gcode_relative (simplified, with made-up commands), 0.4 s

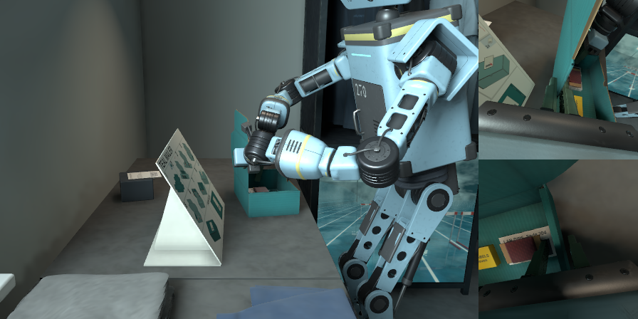R 434 -154 57, 21 2 -98, 8 -100 -1, 34. L 492 69 165, 7 -88 -48, -100 -8 0, 6. Base. Camera 640 1404 540, -9 -96 -26, -100 9 1

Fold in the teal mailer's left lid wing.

T1 G91 G1 X0.5 Y0.3 Z21.1 A0.2 B-0.1 C0.0 S35.7
T2 G91 G1 X0.0 Y0.0 Z0.0 A0.0 B0.0 C0.0 S0.2
